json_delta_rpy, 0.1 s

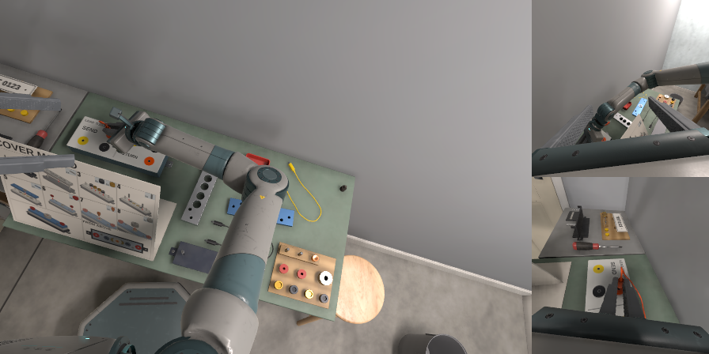R 702 74 88, 40 66 -64, 85 -52 0, 13. L 480 23 451, 33 -85 -42, -90 -41 13, 128. Base. Camera 183 -261 983, 38 -17 -91, -2 -98 18

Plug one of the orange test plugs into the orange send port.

{"right": {"position": {"x": -0.1, "y": -0.3, "z": -2.6}, "grip": 0.00}}
